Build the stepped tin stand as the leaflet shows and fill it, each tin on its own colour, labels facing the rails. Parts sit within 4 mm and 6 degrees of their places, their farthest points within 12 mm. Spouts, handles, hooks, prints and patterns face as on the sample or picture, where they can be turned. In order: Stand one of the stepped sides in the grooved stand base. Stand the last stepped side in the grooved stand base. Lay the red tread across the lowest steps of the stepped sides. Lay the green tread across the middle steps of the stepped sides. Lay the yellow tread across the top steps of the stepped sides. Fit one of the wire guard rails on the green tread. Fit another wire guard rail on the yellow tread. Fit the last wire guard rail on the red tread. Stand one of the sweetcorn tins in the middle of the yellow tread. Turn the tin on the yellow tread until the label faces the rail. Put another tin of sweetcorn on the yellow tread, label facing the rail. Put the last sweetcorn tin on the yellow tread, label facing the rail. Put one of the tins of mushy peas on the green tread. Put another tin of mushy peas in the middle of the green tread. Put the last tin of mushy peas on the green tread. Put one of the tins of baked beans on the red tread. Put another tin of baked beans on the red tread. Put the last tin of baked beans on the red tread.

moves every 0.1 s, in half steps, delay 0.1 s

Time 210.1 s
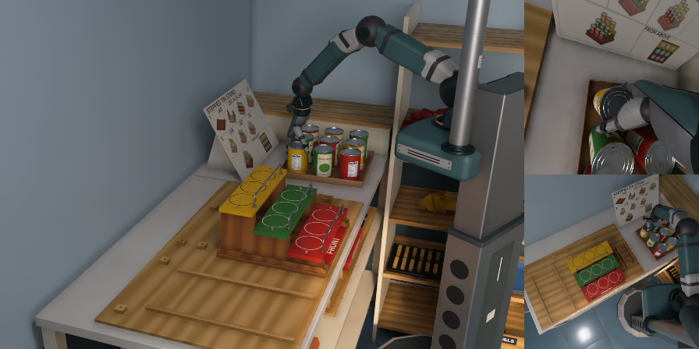C524 R539718789537579452452561563090t519527628i524630611m504633618e586601753

Ri499487509
Rt503524493
Rt501526493
Rt499529491
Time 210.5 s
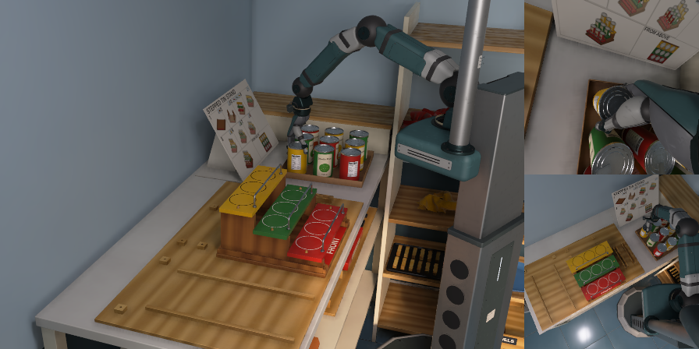C524 R539719789537580452451560563085t521531627i524628612m504633618e586601753

Rt498528491
R500496500
R500474500
R499446497
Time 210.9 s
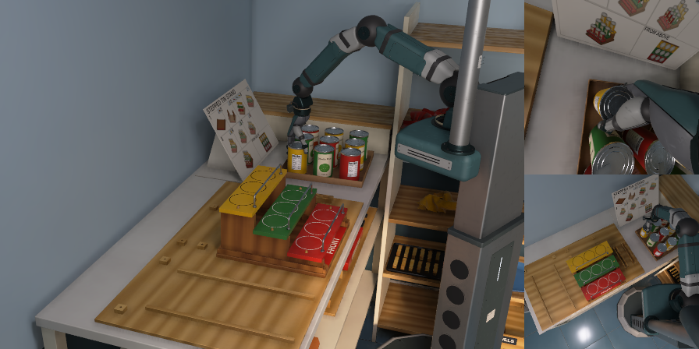C524 R539718789537579452452561563083t517533627i524629611m504633618e587600753

R494426484502504501500
R487420464502506501500
R481428442500510500500
R473438428500512500500
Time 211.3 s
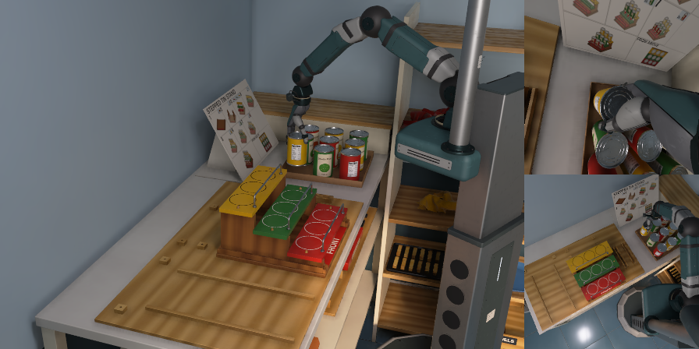C524 R537704783535580451453560565084t516533627i524629611m504633618e589589747

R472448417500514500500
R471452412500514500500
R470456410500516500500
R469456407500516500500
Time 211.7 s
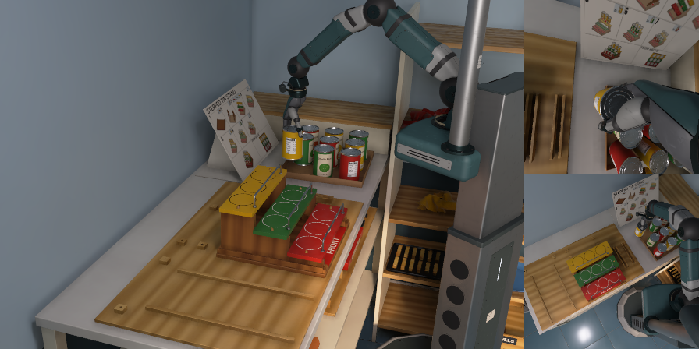C524 R531693766530580448460560569084t516533627i524629611m504633618e589580736

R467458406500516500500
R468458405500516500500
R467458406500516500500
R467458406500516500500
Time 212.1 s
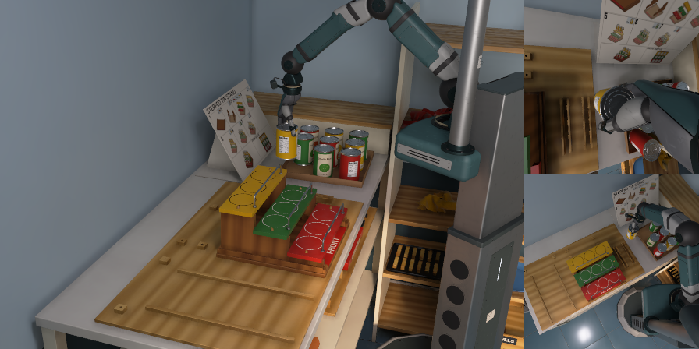C524 R524685746524580444469560573084t516533627i524629611m504633618e589573724

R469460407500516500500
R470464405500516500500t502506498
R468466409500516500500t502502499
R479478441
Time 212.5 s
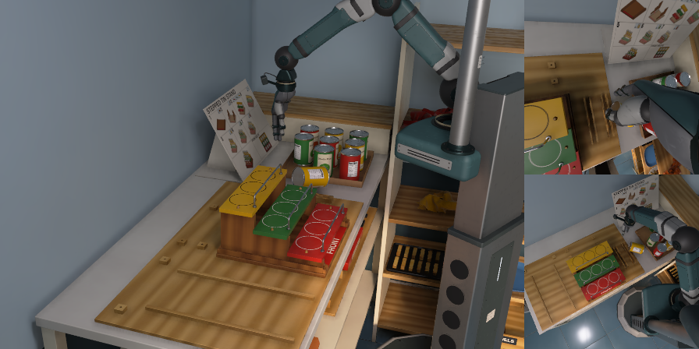C524 R517677726517580442478560577051t520559619i523617619m504633618e590570714

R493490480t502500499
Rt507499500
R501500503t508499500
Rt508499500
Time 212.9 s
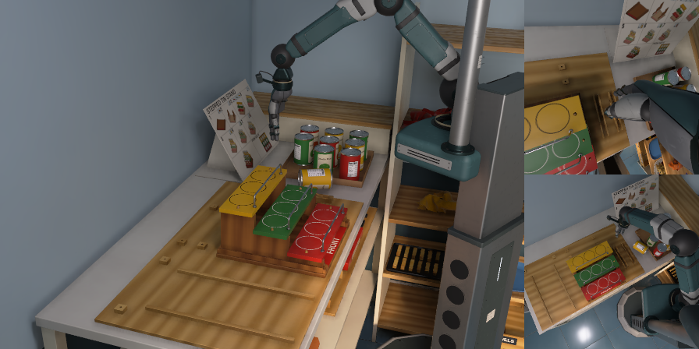C524 R515675721516580442480560577052t525558618i523617619m504633618e590570713

Rt506494502i499490504m500489505
R503504503500492500500t491461507i498474506m500462508
R508508508500484500500t489447508i499484505m500471507
R511512511500474500500t488452504
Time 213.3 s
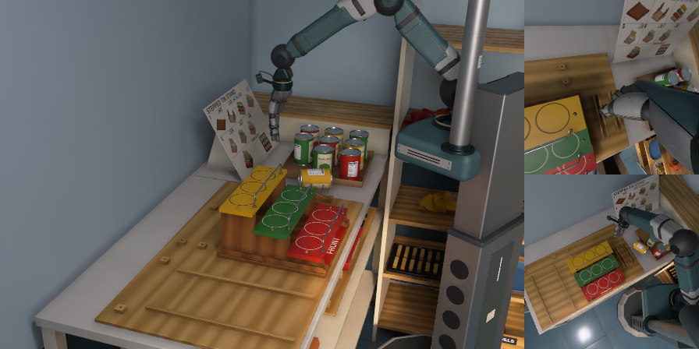C524 R515675721518580442477560576051t527537624i521599625m504608625e590570714

R512516512500466500500t492470499i500502500m500495499
R514518514500462500500t493484497m500497499
R515518515499462502500t496492498
R516518513499462502500
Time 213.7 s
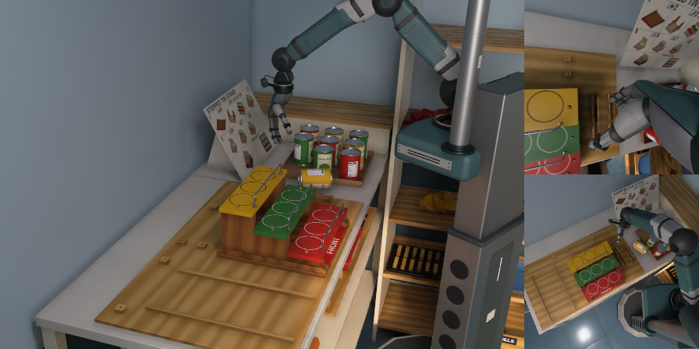C524 R518679724531580448459560568086t516497625i521598625m504599625e589571715

R517518511500462500500t500499500
R514518512500462500500
R514518512500462500500
R516518513500462500500
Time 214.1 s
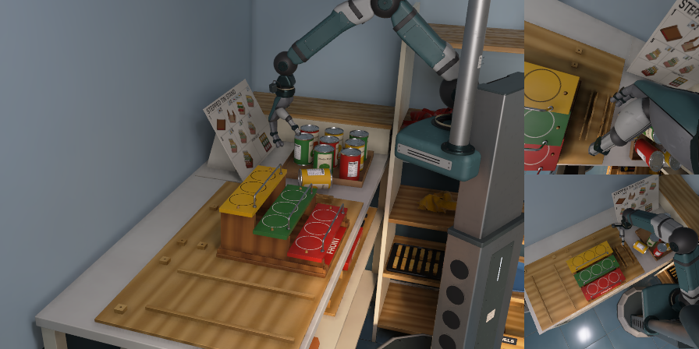C524 R522683727544580459441560554089t515495625i521598625m504599625e588572716

R516518513501462503500
R516518513501462503500
R517518511500462500500
R517520511500462500500
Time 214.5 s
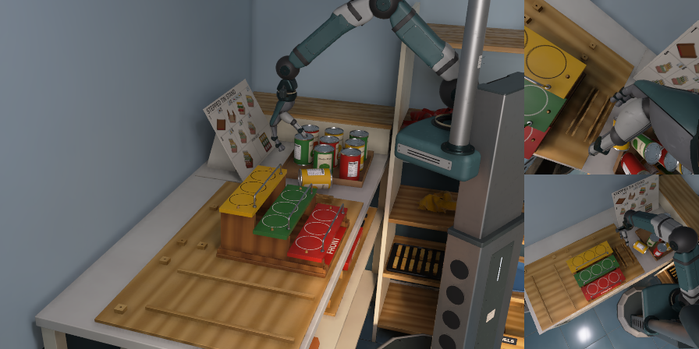C524 R526686730553581473428559536088t515495625i521598625m504599625e588573718

R517520511500462500500
R517518511500462500500
R517518511500462500500
R517518511500462500500
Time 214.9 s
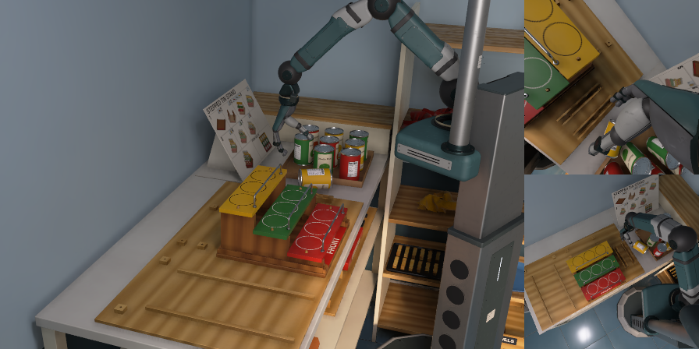C524 R529691733558581489421559515088t515495625i521598625m504599625e587574719

R517518511502462501500
R518518510502462501500
R520518510502462501500
R519518512500462500500
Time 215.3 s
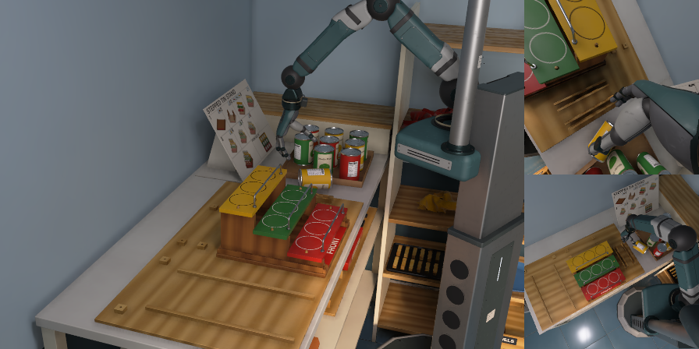C524 R533695736559581506419559493088t515495625i521598625m504599625e587574719

R519518512500462500500
R520518510500462500500
R520518510502462501500
R519518512502462501500
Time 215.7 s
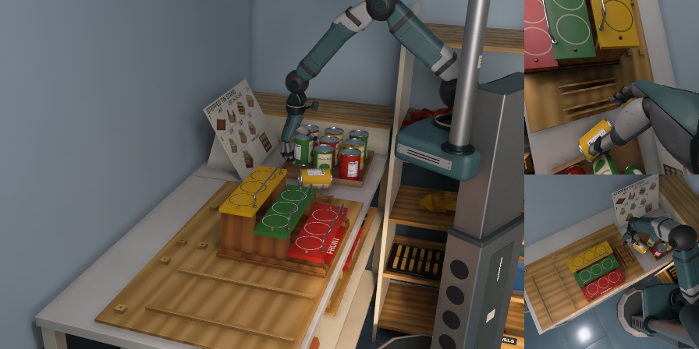C524 R537698739554581523425559471088t515495625i521598625m504599625e587575720

R521518513500462500500
R521518513500462500500
R521518511500462500500
R520518510502462501500
